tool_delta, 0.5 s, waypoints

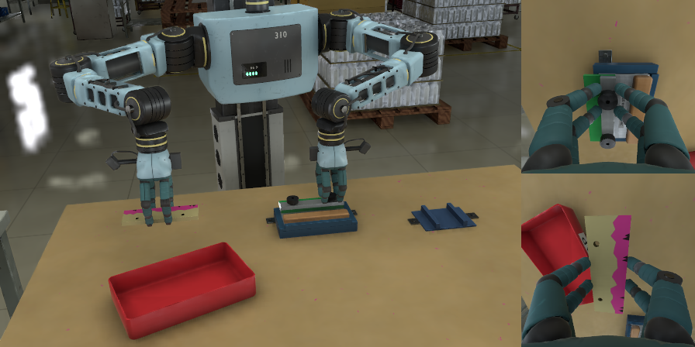R -229 506 937, 0 99 -11, -11 10 99, 43, tips 18 -30 131, 19 30 131, -19 30 131, -19 -30 131. L 140 571 1114, 0 100 0, 10 0 -100, 17, tips 19 16 131, 19 -17 131, -19 -17 131, -19 16 131. Base. Camera 1412, -2 42 91, 100 5 0

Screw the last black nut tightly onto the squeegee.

R458399544490497467485t500513498i500476492m500476493r500523494 L500501499500500402499t500500500i500500500m500500500r500500500 B500500500
